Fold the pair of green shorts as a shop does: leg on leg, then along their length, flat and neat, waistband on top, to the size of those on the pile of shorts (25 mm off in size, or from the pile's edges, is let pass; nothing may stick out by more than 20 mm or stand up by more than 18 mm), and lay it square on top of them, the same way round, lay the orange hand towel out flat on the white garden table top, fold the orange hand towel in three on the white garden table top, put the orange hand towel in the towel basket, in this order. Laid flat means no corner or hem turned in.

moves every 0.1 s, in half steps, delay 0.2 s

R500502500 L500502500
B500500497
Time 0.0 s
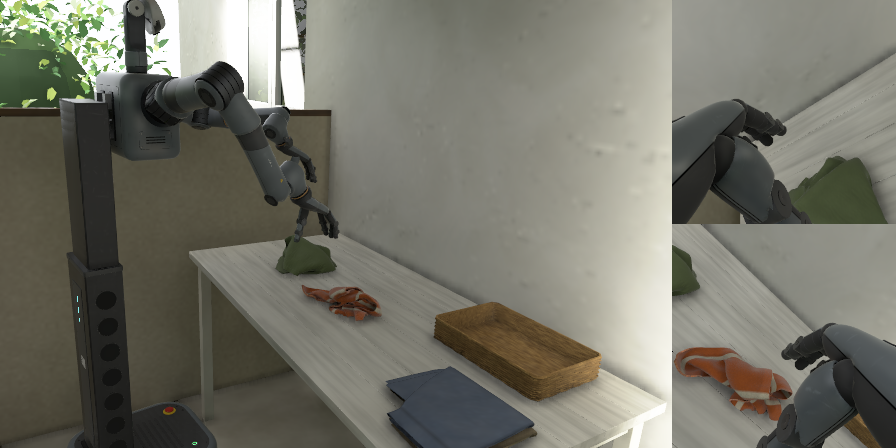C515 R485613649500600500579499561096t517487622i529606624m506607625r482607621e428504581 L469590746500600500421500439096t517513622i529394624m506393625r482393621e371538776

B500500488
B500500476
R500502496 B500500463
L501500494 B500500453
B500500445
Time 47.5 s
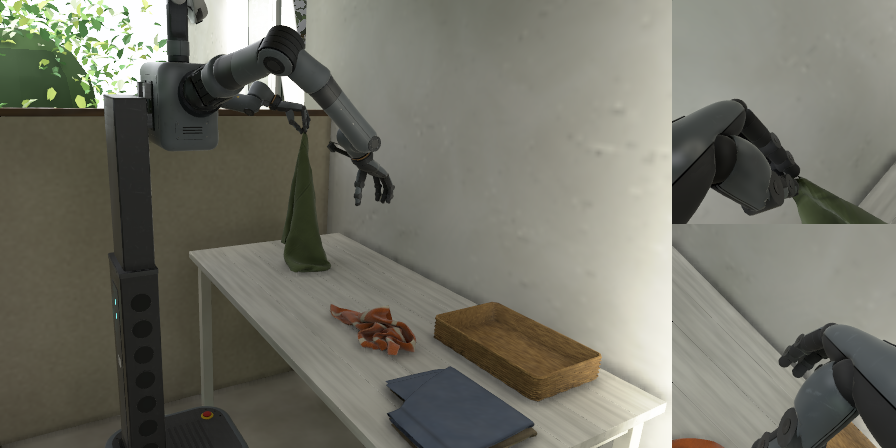C515 R527584652499600500575500566078t517499624i528594625m506594625r483594621e464483582 L469547789542591507411542485000t515465623i524451624m506451625r487452621e338514794

hold
hold
hold
hold
hold
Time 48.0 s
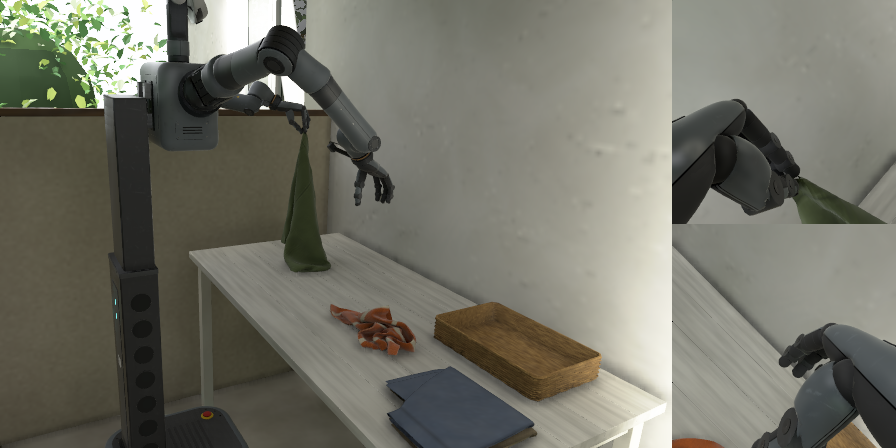C515 R527584652499600500575500566078t517499624i528594625m506594625r483594621e464483582 L469547789542591507411542485000t515465623i524451624m506451625r487452621e338514794

hold
hold
hold
L500498498
L497488494502506498500
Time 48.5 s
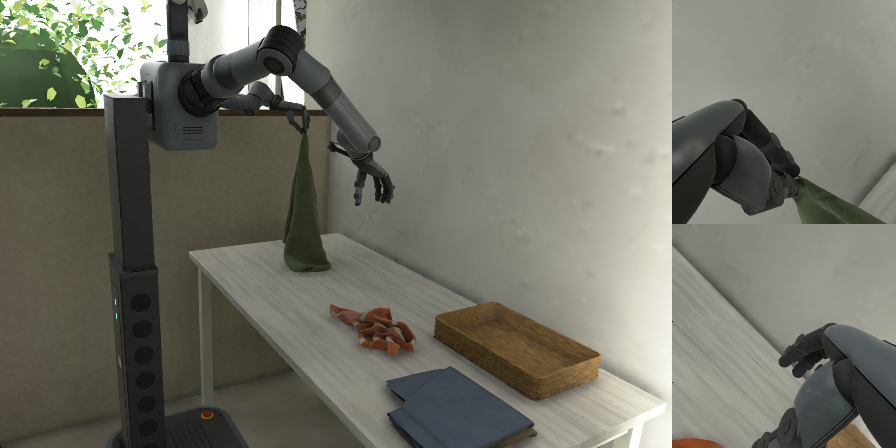C515 R527584652499600500575500566078t517499624i528594625m506594625r483594621e464483582 L469547789542591507411542485000t515465623i524451624m506451625r487452621e338514794

L495478488502512496500
L493472485500516496500
L493470485500516498500
L493468485500516498500
R500502500 L493468485500518496500
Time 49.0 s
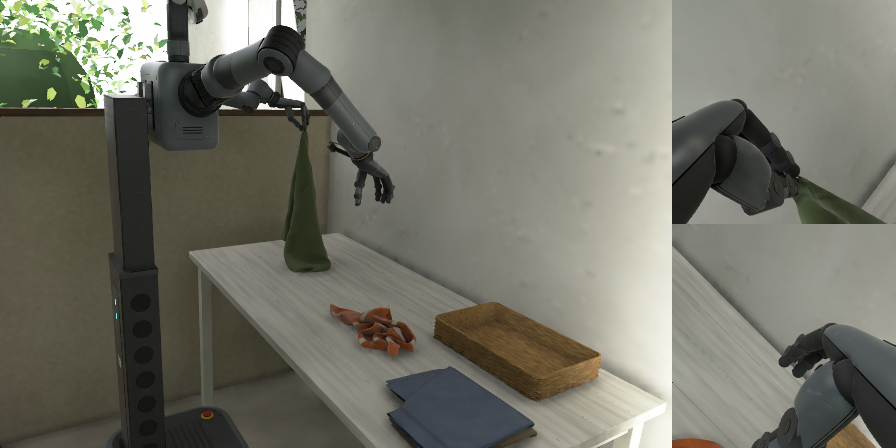C515 R527584652499600500575500566078t517499624i528594625m506594625r483594621e464483582 L468543787544590504411544492000t515465623i524451624m506451625r487452621e336509794

L495470484500518496500
L495470484500518496500
L492470483500520496500
L492470483500520498500
L495470484500520498500
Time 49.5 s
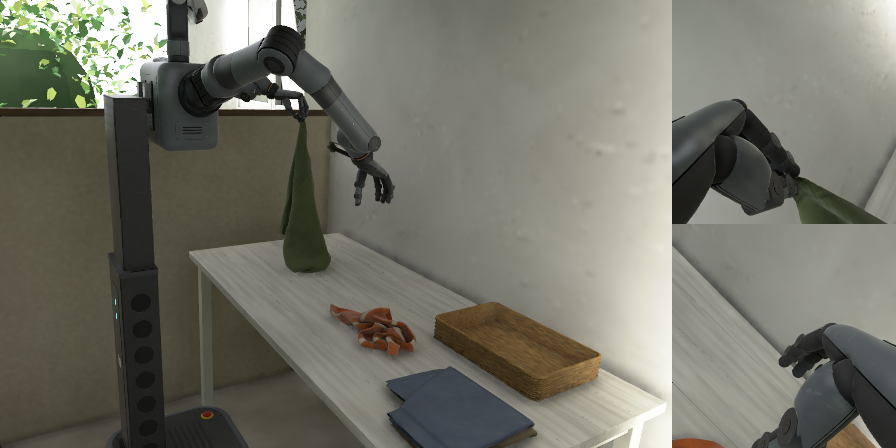C515 R527584652499600500575500566078t517499624i528594625m506594625r483594621e464483582 L467535782547588496412547507000t515465623i524451624m506451625r487452621e334497792

L494472482500520496500
L494476482500522496500
L494478482498522498500
L494478482498522498500
L497478484498524498500
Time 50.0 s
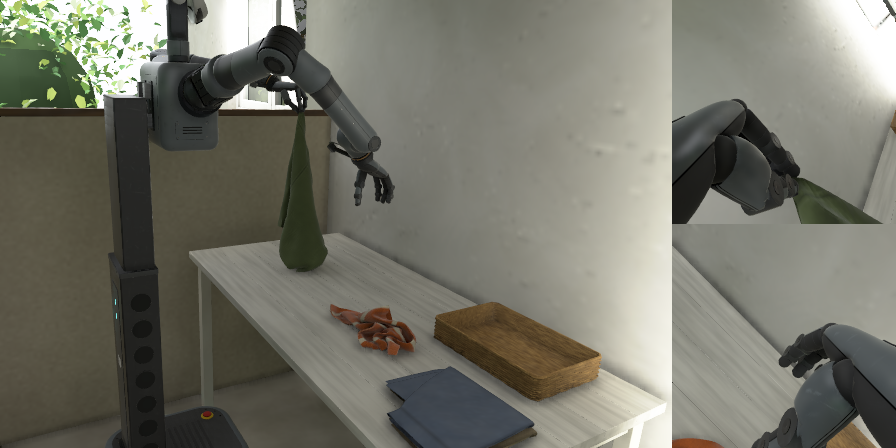C515 R527584652499600500575500566078t517499624i528594625m506594625r483594621e464483582 L466527778548587488417550524000t515465623i524451624m506451625r487452621e334491791

L497478484498524498500
L497480484498522498500
L497478484498522498500e515518509
L497478484498524498500
L497480484498524498500
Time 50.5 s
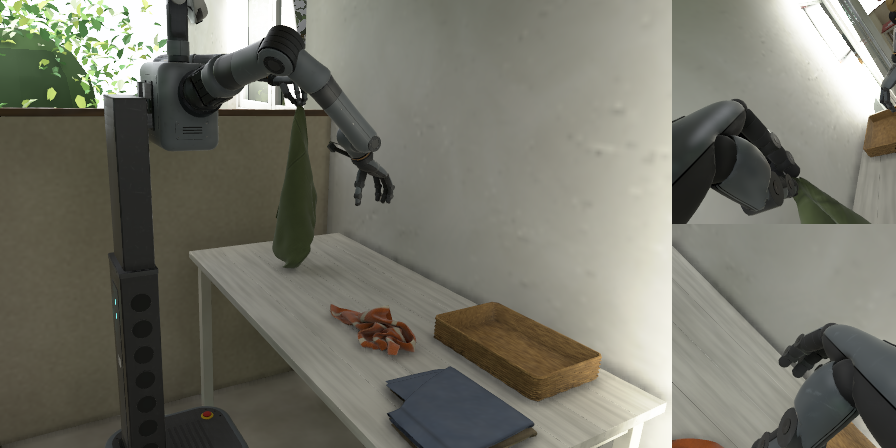C515 R527584652499600500575500566078t517499624i528594625m506594625r483594621e464483582 L465521773546586476424552540000t514465623i524451624m506451625r487452621e337496793

L497482484498522498500
L499484484498522498500
L499484486498522498500
L499484486498520498500
L499486486500520498500
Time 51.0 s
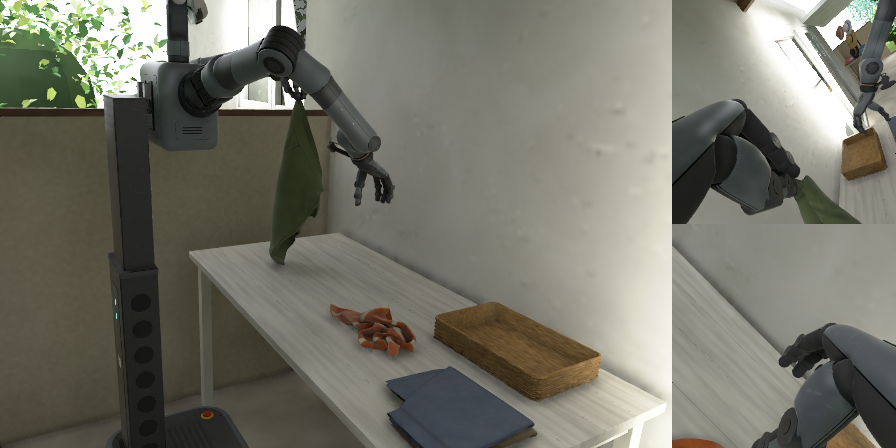C515 R527584652499600500575500566078t517499624i528594625m506594625r483594621e464483582 L464515768541584465436554554000t514465623i524452624m506451625r487452621e344503796

L499486486500522498500
L499488488498520500500
L499490488498520500500
L499492488498520498500
L499492488498518498500e532522501
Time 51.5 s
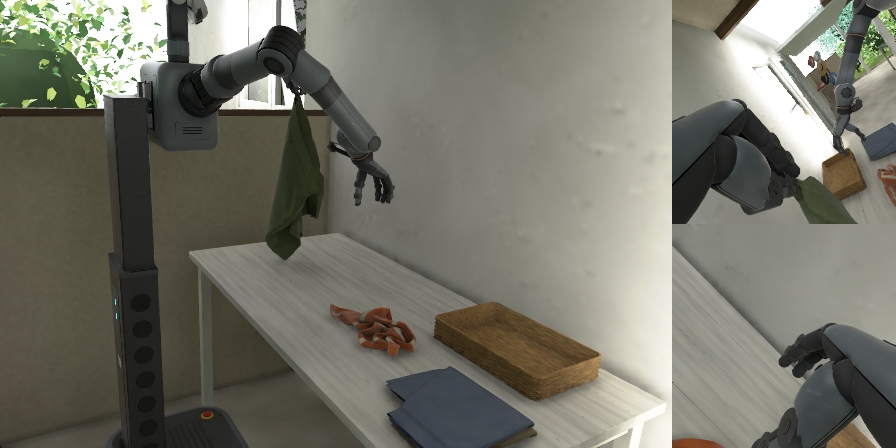C515 R527584652499600500575500566078t517499624i528594625m506594625r483594621e464483582 L464511764534583456448555565000t514464623i524452624m506451625r487452621e353509798

L499492490500518498500e536524499
Re500498500 L499494490500516498500
L499496490498516498500
L499496492498516500500
L501496492500514500500
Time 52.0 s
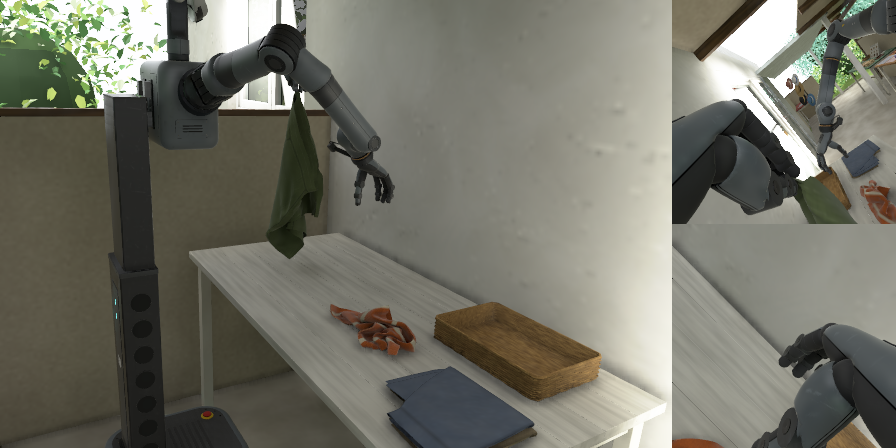C515 R527584652499600500575500566078t517499624i528594625m506594625r483594621e464482582 L463509761527582450461557573000t514464623i524452624m506451625r487452621e362514798

L501500494500508500500
hold
hold
hold
hold
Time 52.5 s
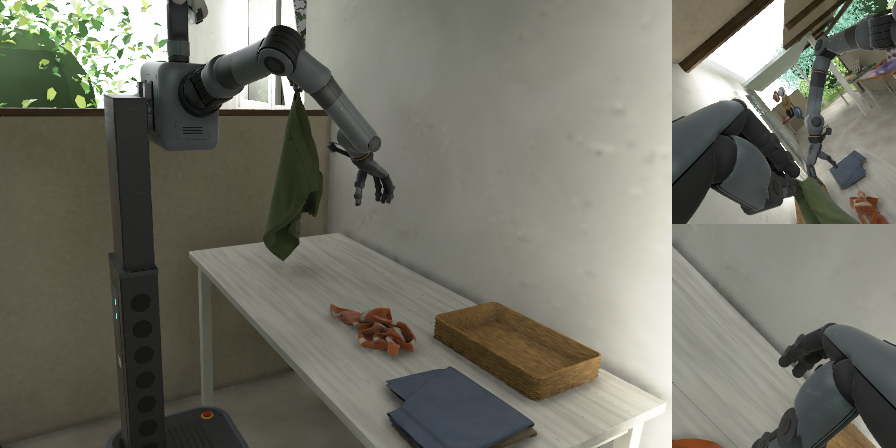C515 R527584652499600500575500566078t517499624i528594625m506594625r483594621e464483582 L464508759522582447469558576000t514464623i524452624m506451625r487452621e367516797

L498500500
L498498500
hold
hold
hold
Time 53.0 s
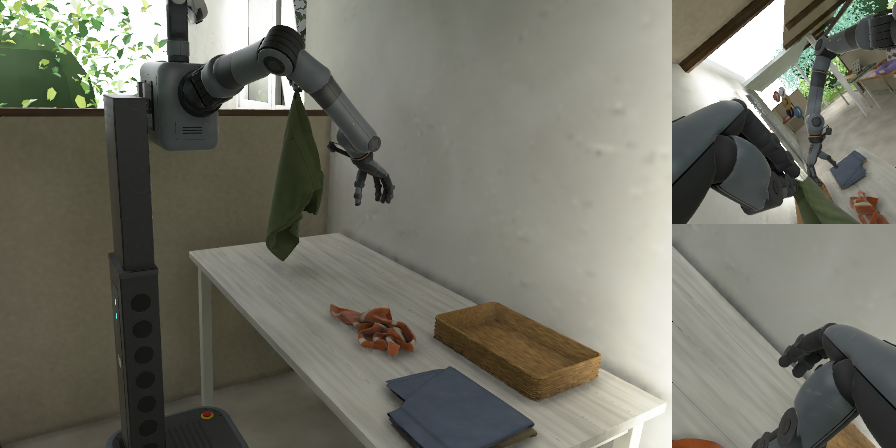C515 R527584652499600500575500566078t517499624i528594625m506594625r483594621e464483582 L463508759522582447469558576000t514464623i524452624m506451625r487452621e367516797

hold
hold
hold
hold
hold
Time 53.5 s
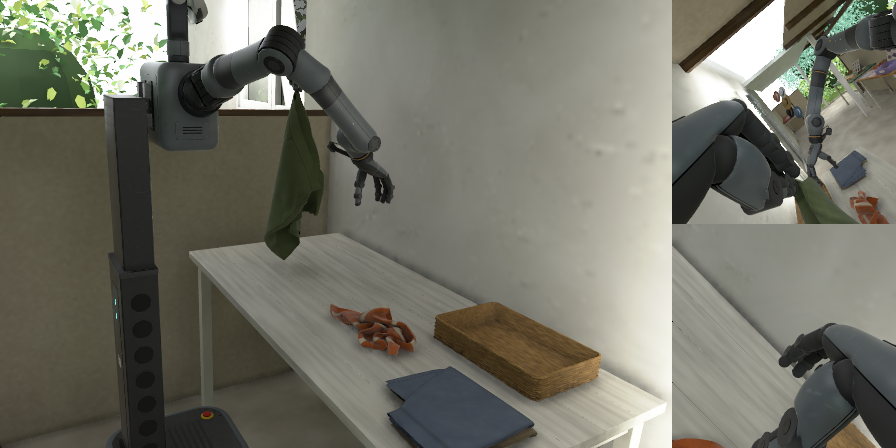C515 R527584652499600500575500566078t517499624i528594625m506594625r483594621e464483582 L463508759522582447469558576000t514464623i524452624m506451625r487452621e367516797

hold
hold
hold
hold
hold
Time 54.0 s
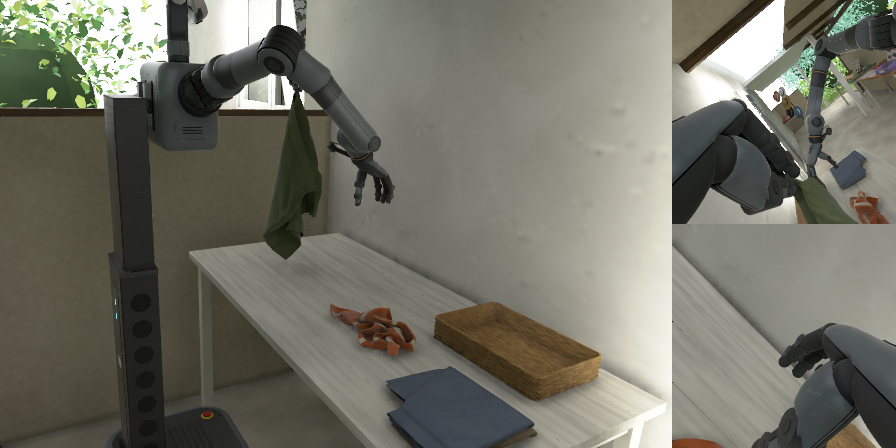C515 R527584652499600500575500566078t517499624i528594625m506594625r483594621e464483582 L463508759522582447469558576000t514464623i524452624m506451625r487452621e367516797

hold
hold
hold
hold
hold
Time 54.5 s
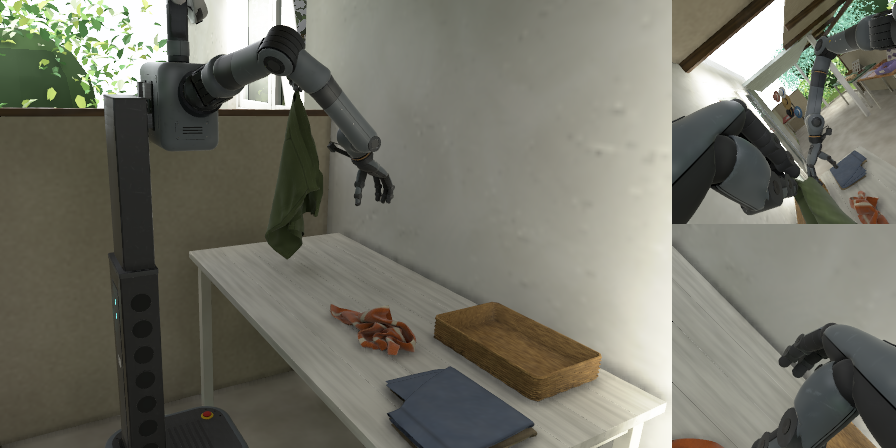C515 R527584652499600500575500566078t517499624i528594625m506594625r483594621e464483582 L463508759522582447469558576000t514464623i524452624m506451625r487452621e367516797

hold
hold
hold
hold
hold
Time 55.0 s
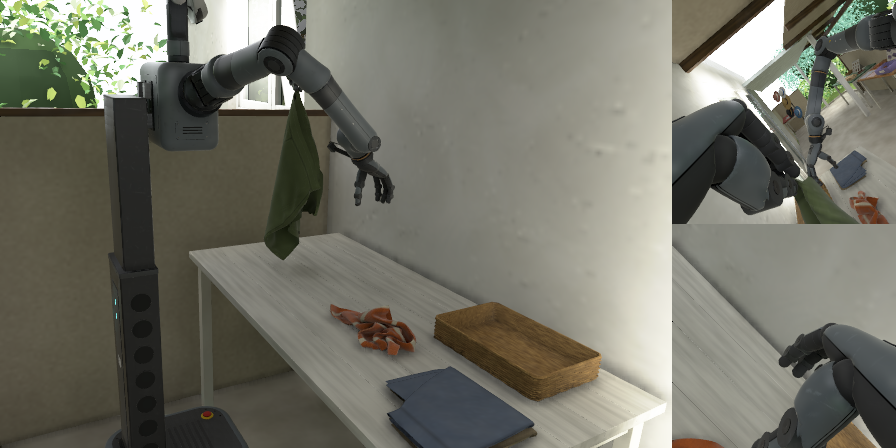C515 R527584652499600500575500566078t517499624i528594625m506594625r483594621e464483582 L463508759522582447469558576000t514464623i524452624m506451625r487452621e367516797

hold
hold
hold
hold
hold
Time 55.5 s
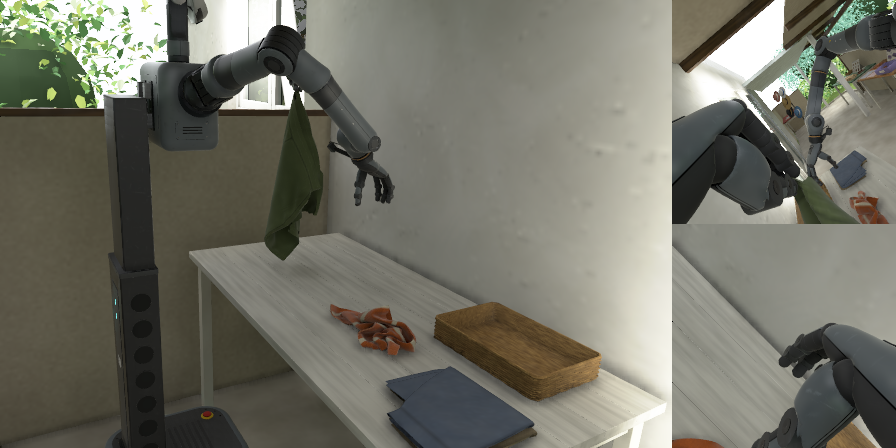C515 R527584652499600500575500566078t517499624i528594625m506594625r483594621e464483582 L463508759522582447469558576000t514464623i524452624m506451625r487452621e367516797

hold
hold
hold
hold
hold
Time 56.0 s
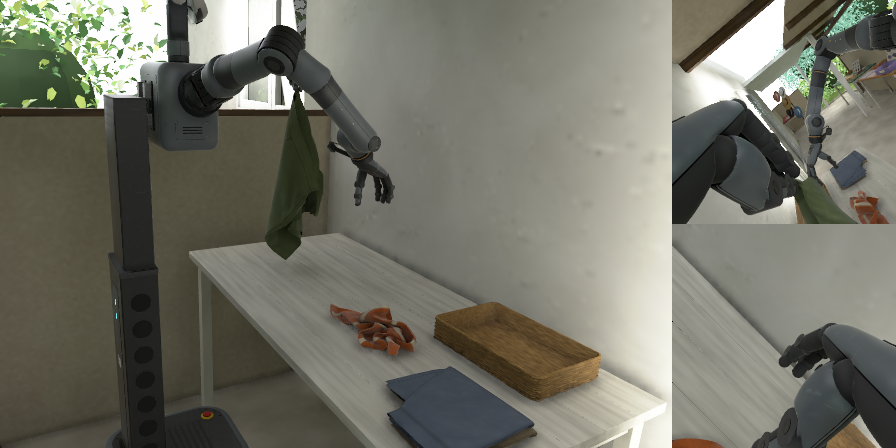C515 R527584652499600500575500566078t517499624i528594625m506594625r483594621e464483582 L463508759522582447469558576000t514464623i524452624m506451625r487452621e367516797

hold
hold
hold
hold
hold
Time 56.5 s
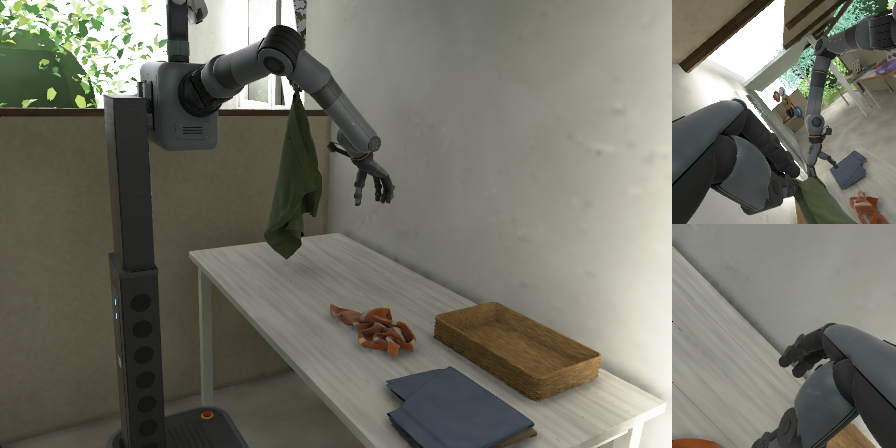C515 R527584652499600500575500566078t517499624i528594625m506594625r483594621e464483582 L463508759522582447469558576000t514464623i524452624m506451625r487452621e367516797

hold
R498502500
R496504502498496500500
R493508509498492502500
R487512515496488502500
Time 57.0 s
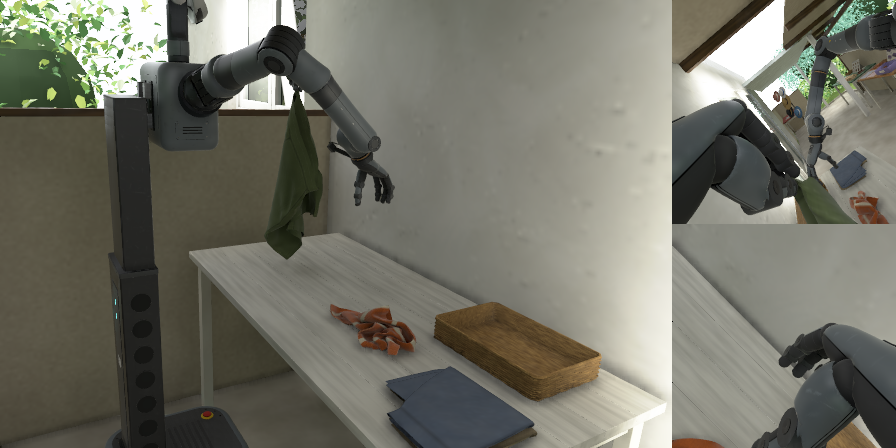C515 R526584652499600500575501567078t517499624i528594625m506594625r483594621e464483582 L463508759522582447469558576000t514464623i524452624m506451625r487452621e367516797

R484514520496484504500
R479518528496478504500
R471524533497474506500
R464526540499470508500
R460530544501466508500
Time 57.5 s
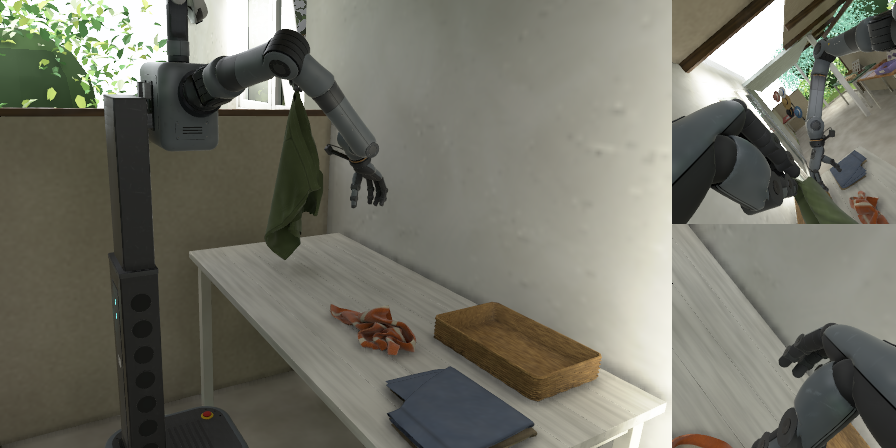C515 R522588658496600496563506578078t517499624i528594625m506594625r483594621e467485584 L463508759522582447469558576000t514464623i524452624m506451625r487452621e367516797

R455532550505462508500
R449532555509460509500
R443532560515460509500e522542516
R442530562521460508500
R442526562525462508500
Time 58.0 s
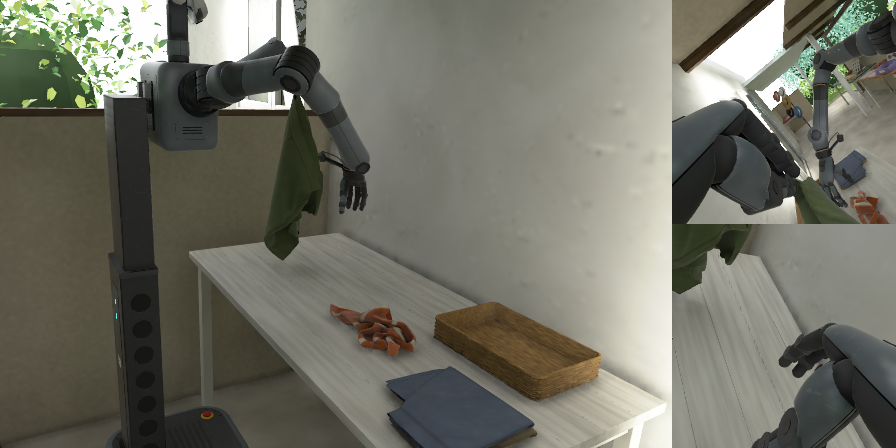C515 R509596671489599497532506595078t517499624i528594625m506594625r483594621e473493588 L463508759522582447469558576000t514464623i524452624m506451625r487452621e367516797

R442522562529466505500
R447518559534470503500e506564503
R451514557538476502500e496566496
R461508552540482498500e489568491
R470506545542488496500e485564489
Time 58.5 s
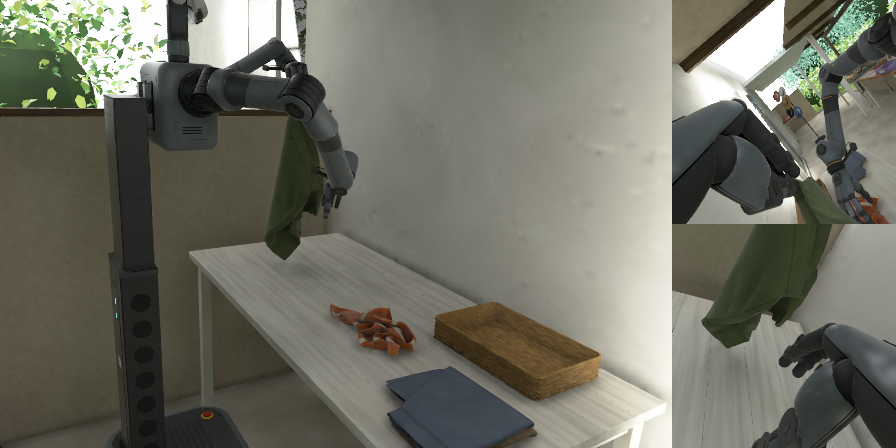C515 R493601690481596519500481598078t517499624i528594625m506594625r483594621e476509591 L463508759522582447469558576000t514464623i524452624m506451625r487452621e367516797

R477504538542496494500e481564490 Le496494502
R487502529537502492500e477560488
R496502520533506493500e475556488
R501500514529508491500e475548488
R505502510525510492500e475540488
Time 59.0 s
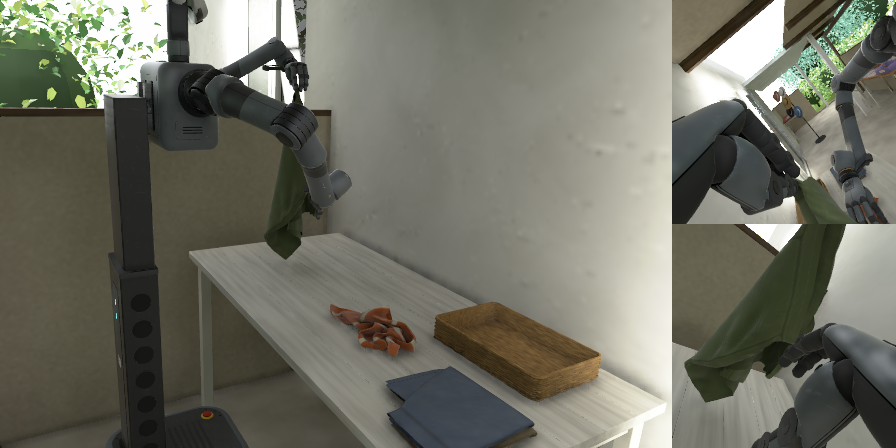C515 R487601701483584552493447584078t517499624i528594625m506594625r483594621e472527588 L463508760523582447469558576000t514464623i524452624m506451625r487452621e367515798

R509502505521512492500e477534490
R510502501515512493500e479526490
R506504499512508495500e483520492
R504504498508506495500
R504502498
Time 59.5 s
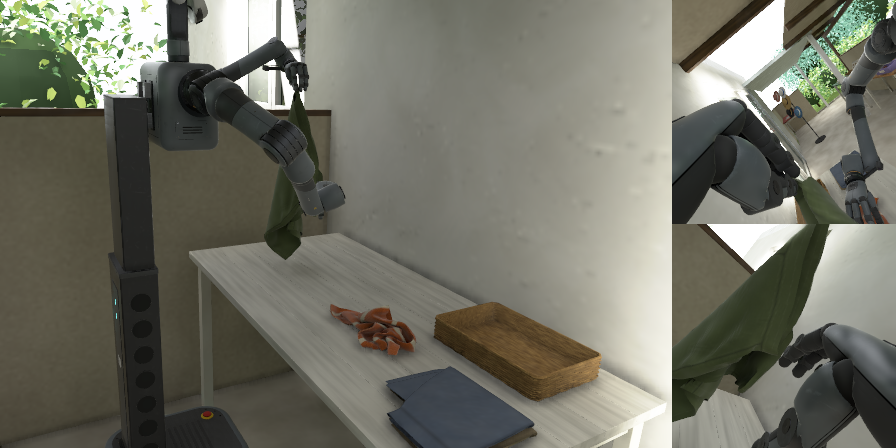C515 R490601704494572569496431572078t517499624i528594625m506594625r483594621e466537585 L463508759522582447469558576000t514464623i524452624m506451625r487452621e367515798

hold
hold
hold
hold
hold
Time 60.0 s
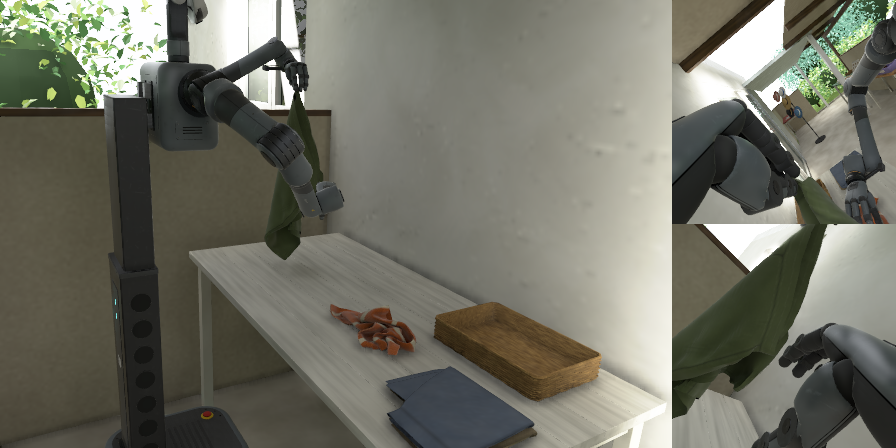C515 R491601703497571570497429571078t517499624i528594625m506594625r483594621e464539585 L463508759522582447469558576000t514464623i524452624m506451625r487452621e367515798

hold
hold
hold
hold
R501498512497500508500t500499500i500501500m500501500r500501500
R504492524494500517500
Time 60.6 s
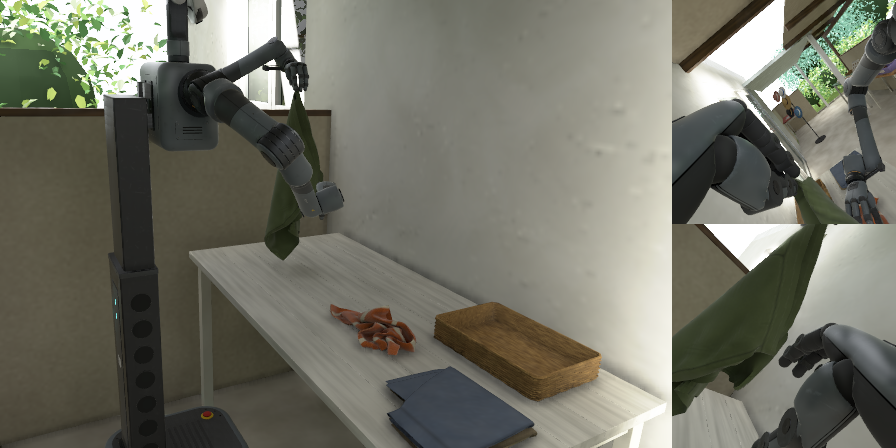C515 R491601703497571570497430571078t517499624i528594625m506594625r483594621e464539585 L463508759522582447469558576000t514464623i524452624m506451625r487452621e367515798

R507490528492500519500
R509490529490500521500
R509490531488500523500
R507488531488500523500
R507488533488498525500
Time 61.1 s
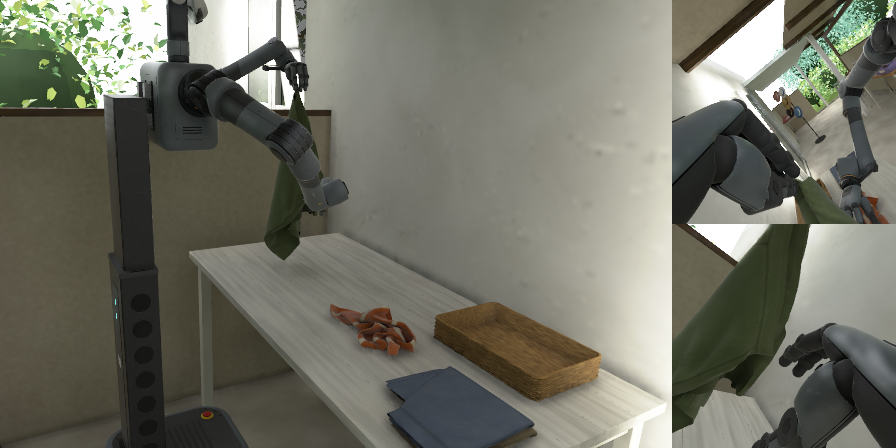C515 R492599710484574565508435576080t517498623i528595625m506595625r483595621e469536589 L463508759522582447469558576000t514464623i524452624m506451625r487452621e367515798

R509488535488498525500
R510488537488500525500
R509490535488500525500
R508488537488500527500
R510488537487500527500
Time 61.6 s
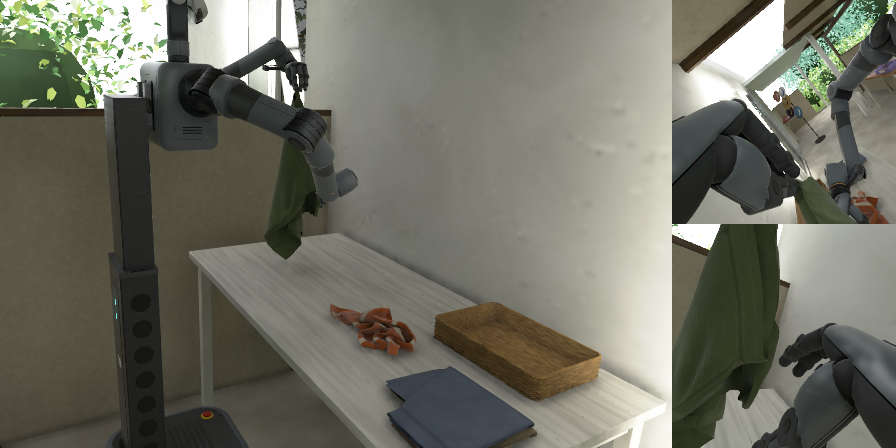C515 R493595720465575556521448583080t517498623i528595625m506595625r483595621e478530600 L463508759522582447469558576000t514464623i524452624m506451625r487452621e367515798

R508488537487498527500
R508488539488498527500
R510488539488500527500
R510488537487500527500
R509488535486500525500
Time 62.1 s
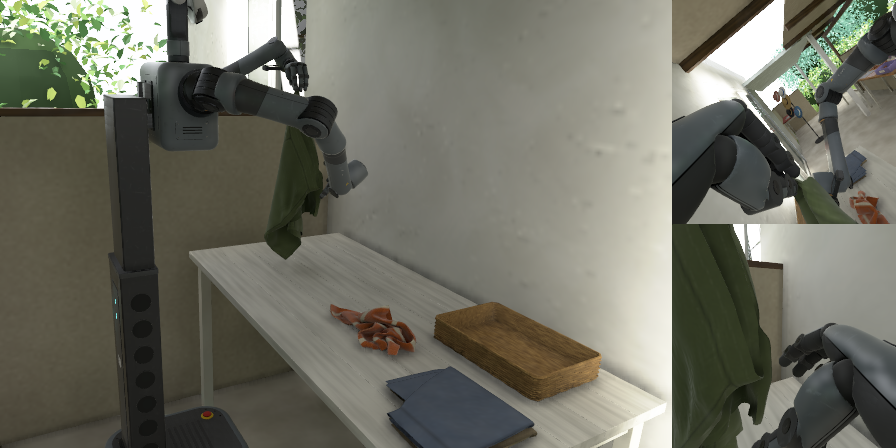C515 R495591730445569547532465588080t517498623i528595625m506595625r483595621e485523616 L463508759522582447469558576000t514464623i524452624m506451625r487452621e367515798

R507490533488500525500
R507490533488500525500
R507492533488500523500
R507492531490500521500
R505492530490500521500
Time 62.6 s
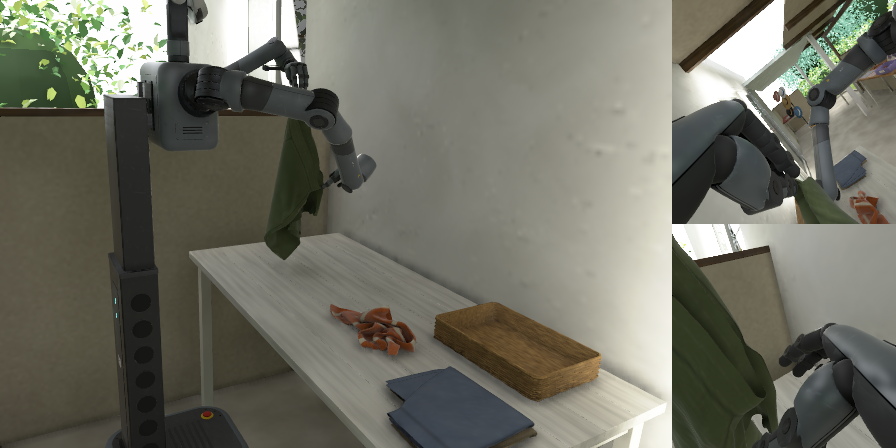C515 R497587740429559539537485592080t517498623i528595625m506595625r483595621e487518632 L463508759522582447469558576000t514464623i524452624m506451625r487452621e367515798

R505494528492500521500
R504494526494500519500
R501496514495500511500
hold
R500502498
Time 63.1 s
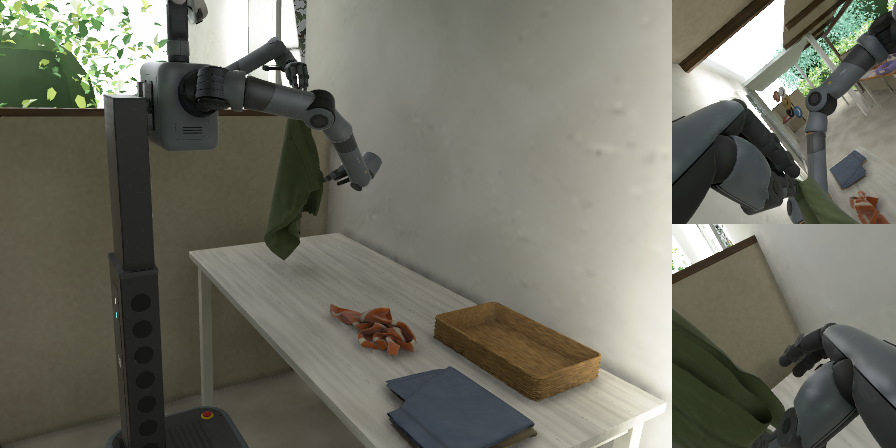C515 R498585747418547534538500592080t517498623i528595625m506595625r483595621e485520645 L463508760522582447469558576000t514464623i524452624m506451625r487452621e367515798

hold
hold
hold
hold
hold
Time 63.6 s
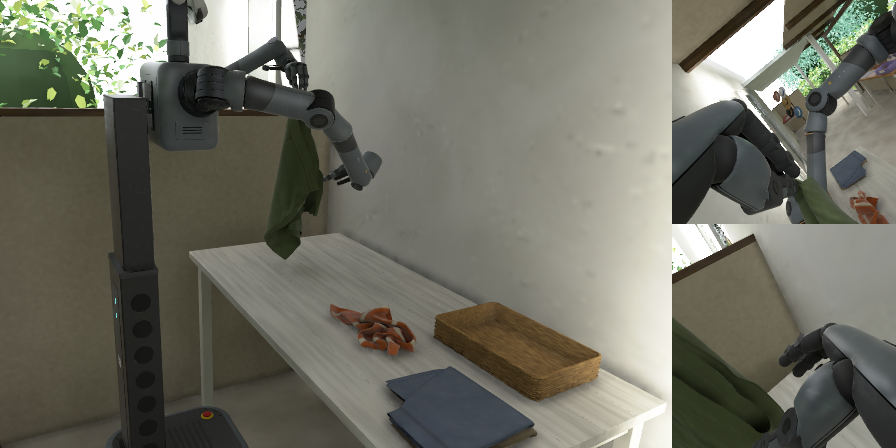C515 R498585747418547534538500592080t517498623i528595625m506595625r483595621e485520646 L463508759522582447469558576000t514464623i524452624m506451625r487452621e367515798

hold
hold
hold
hold
hold
hold
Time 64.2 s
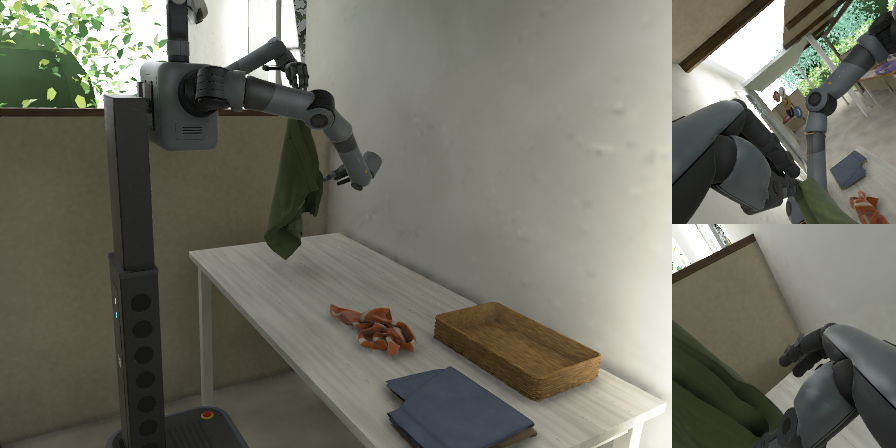C515 R498585747418547534538500592080t517498623i528595625m506595625r483595621e485520646 L463508759522582447469558576000t514464623i524452624m506451625r487452621e367515798

hold
hold
hold
hold
hold
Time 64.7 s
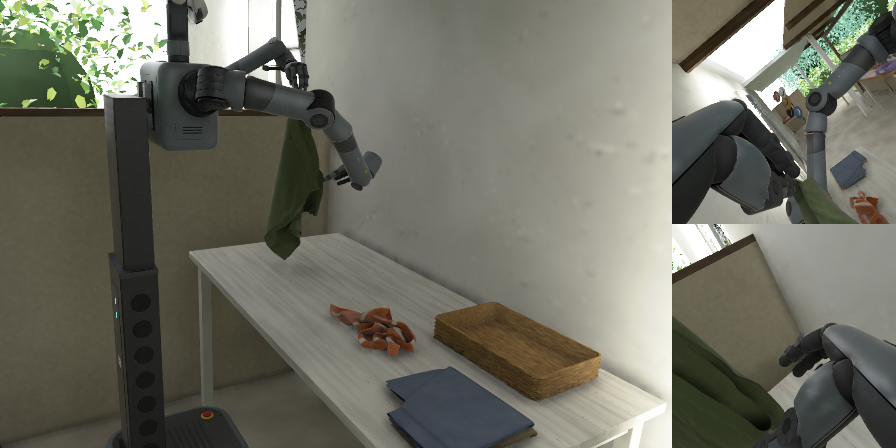C515 R498585747418547534538500592080t517498623i528595625m506595625r483595621e485520646 L463508760522582447469558576000t514464623i524452624m506451625r487452621e367515798

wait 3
R486510501t500505500i500495500m500495500r500496500
R474518504t500505501i500498501m500499500r500495500
R466524505t500502500i500498500m500499500r500499500
R465526507t500502500i500499500m500499500r500498500
R463526508t500508500i500495500m500497500
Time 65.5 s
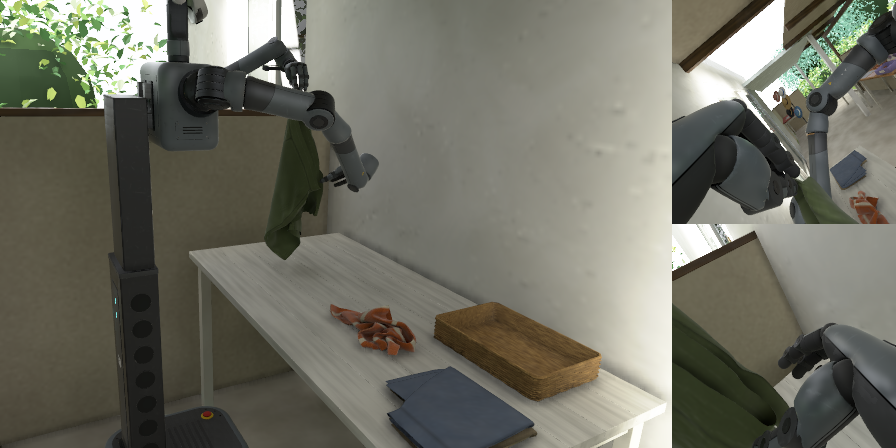C515 R494587748418547534538500592074t517502624i528593625m506592625r483591621e485520645 L463508759522582447469558576000t514464623i524452624m506451625r487452621e367515798

R463524508t500501500i500498500e498504500
R464526505t500504500i500498500
R472522505t500497500i500501500
R484512501
R494504501
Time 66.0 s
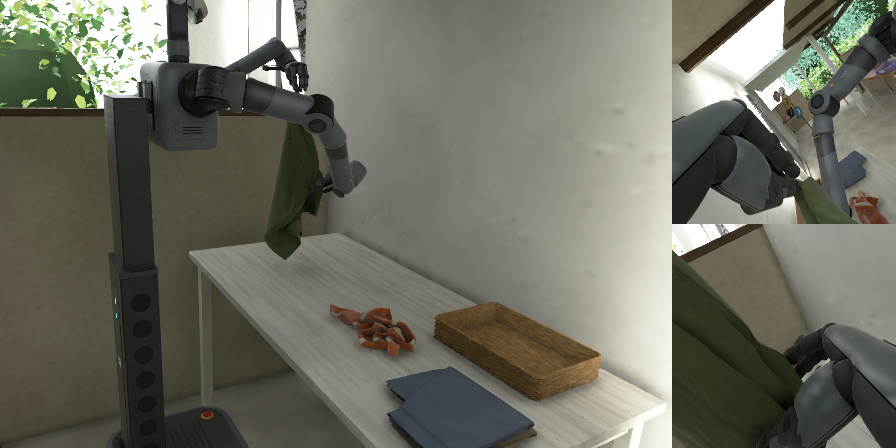C515 R484594750418547534538500592067t517506624i527589625m506590625r484590621e485523645 L463508760522582447469558576000t514464623i524452624m506451625r487452621e367515798

hold
Ri500501500r500498500
Rt500506500i500497500m500498500r500495500
Rt500513500i500494500m500496500
Rt501516499i499492500m500495499
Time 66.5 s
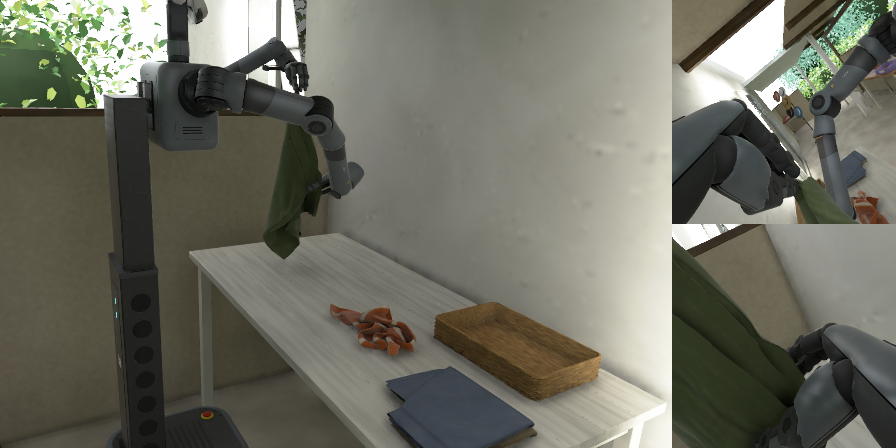C515 R483595750418547534538500592070t517504624i528590625m506590625r484589621e485524645 L463508759522582447469558576000t514464623i524452624m506451625r487452621e367515798

Ri500493500m500494499r500496500
Rt500506499i500494499m500494499r501493500
Rt500501500i500495499m500494500r501491500
Rm500495500r501492500
Rm500496500r501494500
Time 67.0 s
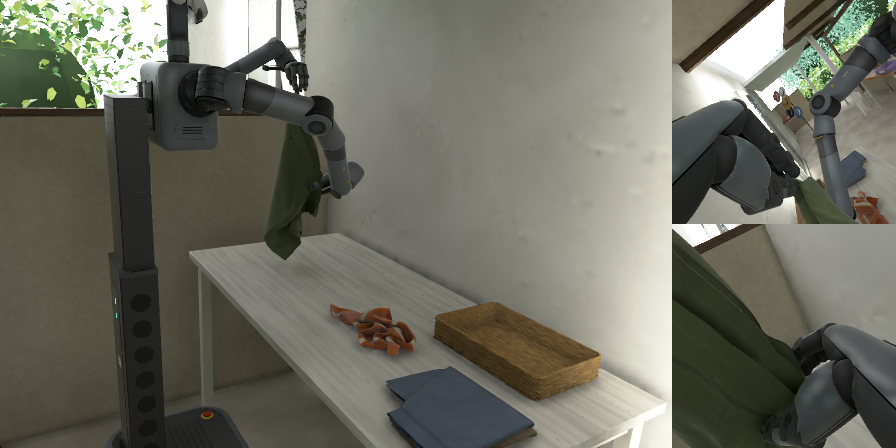C515 R483595750418547534538500592044t517520623i527580625m506582624r484581621e485524645 L463508759522582447469558576000t514464623i524452624m506451625r487452621e367515798

Rt500509499i500494500m500494500r500496500
Rt501523495i499486498m500491499r500497500
Rt503535488i498479496m500487498r500497500
Rt503531488i498480495m500487497r500494500
Rt502520491i499485496m500488498r501492500
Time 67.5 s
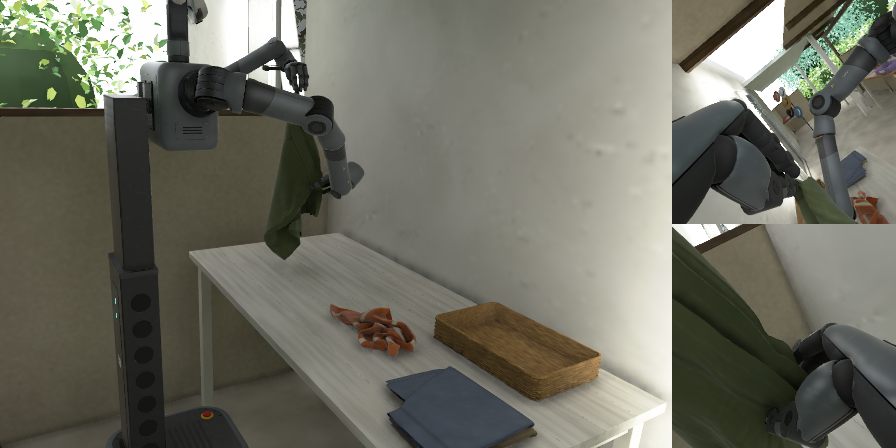C515 R483595750418547534538500592021t518533621i526569623m506572623r485573621e485524645 L463508760522582447469558576000t514464623i524452624m506451625r487452621e367515798

Rt502514494i499486496m500491498r501492500
Rt502515493i499485495m500491498r501493500
Rt502517492i499484494m500491497r500495500
Ri499483494m500490498r500496500
Rt503518491i499482494m500490497r500497500
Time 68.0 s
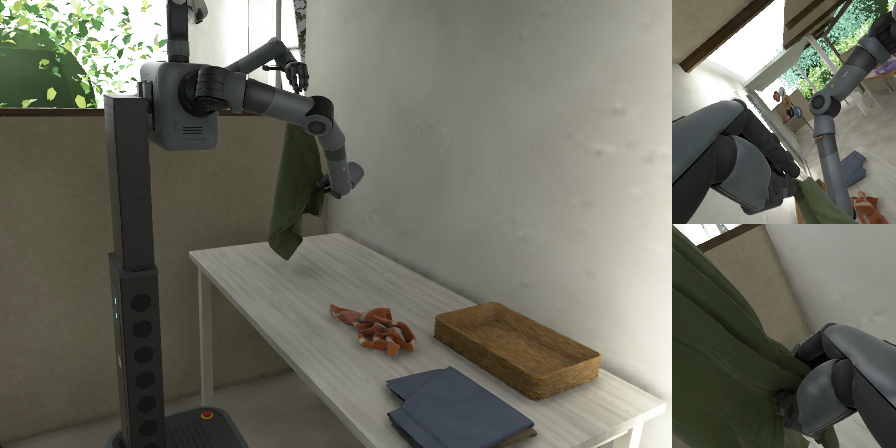C515 R483595750418547534538500592000t518546617i525562623m506562623r486562621e485524645 L463508759522582447469558576000t514464623i524452624m506451625r487452621e367515798

Ri498481493m500489496r500497500
Rt503520490i498481493m500489496r500497500
hold
Rt503521489i498480492m500489496r500498499
Rt503522488m500488495r500498499
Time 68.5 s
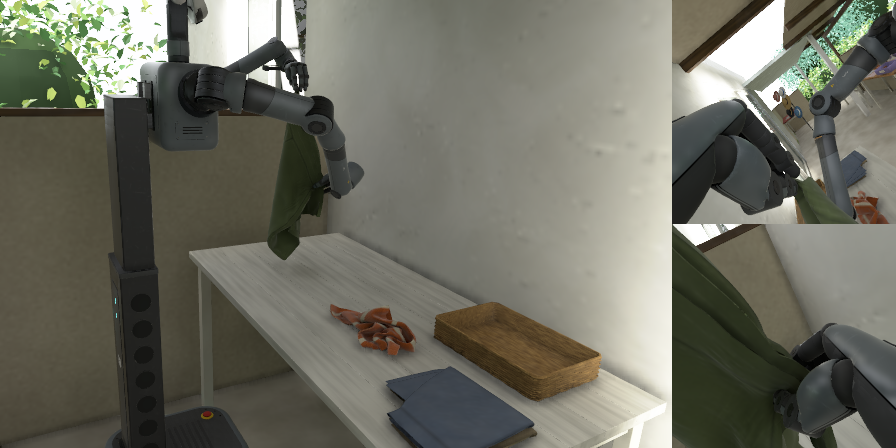C515 R483595750418547534538500592000t518546618i525561624m506561624r486558621e485524645 L463508759522582447469558576000t514464623i524452624m506451625r487452621e367515798

Ri498479491r500498500
Rm500488495r500498500
hold
hold
Rt503523488
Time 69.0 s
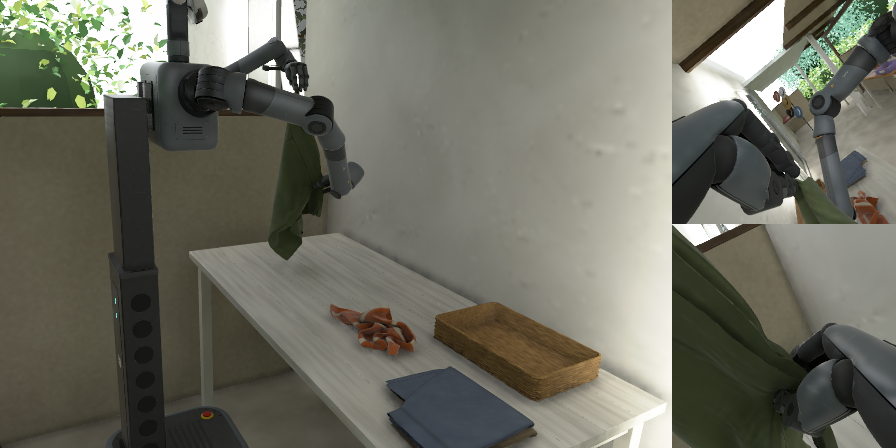C515 R483595750418547534538500592000t518546619i525561624m506560625r487555621e485524645 L463508759522582447469558576000t514464623i524452624m506451625r487452621e367515798

hold
hold
Ri498478491m500487494
Rr500499500
hold
